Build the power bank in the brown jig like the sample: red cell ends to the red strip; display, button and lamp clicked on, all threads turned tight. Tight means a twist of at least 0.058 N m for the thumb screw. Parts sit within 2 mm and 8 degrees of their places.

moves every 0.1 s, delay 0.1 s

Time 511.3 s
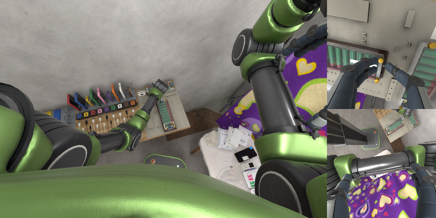C566 R558548283500600500517500599126t500425646i512574647m488574647e564573328 L487725369505599489451512587015t500516645i512485647m488484647e458649283 E510566

L496505501500455500500
L496505499500464500500
L498503499500477500500
hold
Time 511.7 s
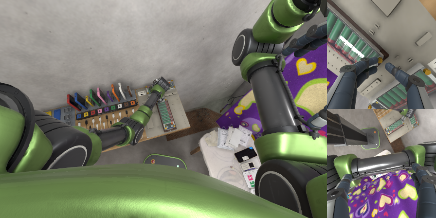C566 R558548283500600500517500599126t500425646i512574647m488574647e564573328 L486727369510599493416512553015t500516645i512485647m488484647e460646288 E510566

hold
hold
hold
hold
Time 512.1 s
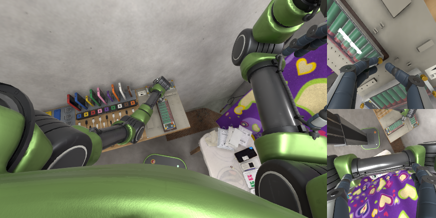C566 R558548283500600500517500599126t500425646i512574647m488574647e564573328 L486727369510599493413512548015t500516645i512485647m488484647e461646289 E510566

hold
L501504497499500500500t500496500m500505500
L503507495
Lt500496500m500506500
Lt500496500m500506500
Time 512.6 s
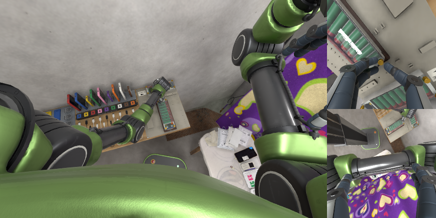C566 R558548283500600500517500599126t500425646i512574647m488574647e564573329 L487729369510599492413513547009t500513645i512484647m488489647e461646289 E510566

Lt500496500m500505500
Lt500501500m500505500
Lt500497499i500502500m500502499
L499502499500502501500t500490496i500507498m500507497
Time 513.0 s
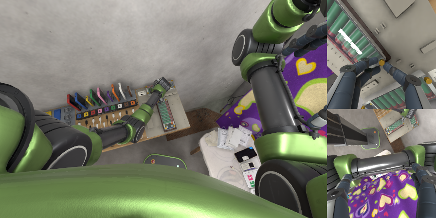C566 R558548284500600500517500599126t500425646i512574647m488574647e564573329 L487729369511599493413513547007t500512646i512485647m488492647e461646289 E510566

L499501499500511501500t500482491i500514495m500513494
L500500498500521501500t500477487i500518492m500516492
L501500497500529500500t500480489
L502500497500532500500i500519492
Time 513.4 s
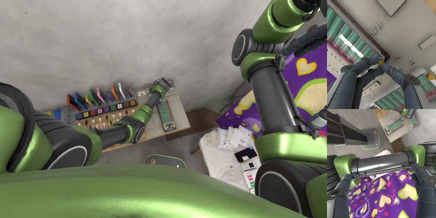C566 R558548283500600500517500599126t500425646i512574647m488574647e564573328 L487729368508599490423512563000t500507643i512486646m488501643e460647287 E510566

L501500497501533500500
L500500497501533500500
L500500497501533500500
L499500497500533500500
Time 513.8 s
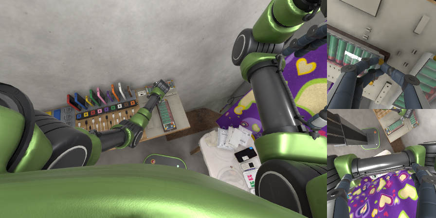C566 R558548283500600500517500599126t500425646i512574647m488574647e564573328 L488729368505599488452512587000t500506643i512486646m488501643e458648283 E510566

L499500496500533500500
L498500496500532500500
L498500497500523500500t500483491i500520491
hold
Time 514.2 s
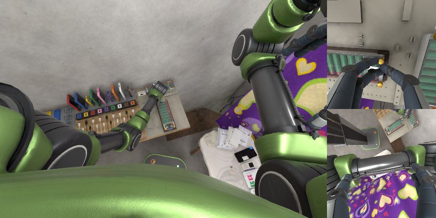C566 R558548283500600500517500599126t500425646i512574647m488574647e564573328 L488729367500599487485513598000t500505643i512486646m488501643e456650280 E510566

hold
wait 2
L499499499500500500500
hold
hold
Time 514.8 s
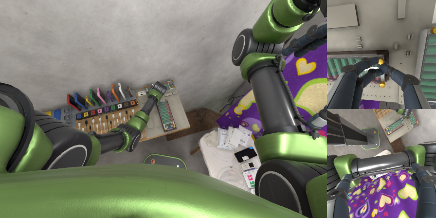C566 R558548283500600500517500599126t500425646i512574647m488574647e564573328 L489729368500599487488512598000t500506643i512486646m488501643e456650280 E510566

hold
L499499499500500500500
hold
Lt500484491i500521490
hold
L499499499500500500500t500485491m500508495
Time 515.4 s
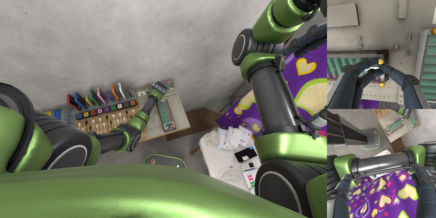C566 R558548283500600500517500599126t500425646i512574647m488574647e564573328 L489729367500599488486512598000t500506643i512487646m488501642e456650280 E510566

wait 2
Lt500486491m500506495
Lt500486492m500507496
Lt500493496i500512495m500503498
Lt500501500i500501500m500498501
Lt500504500i500498500m500496501
Lt500505500i500497500m500495500
Lt500505500i500496500m500495500
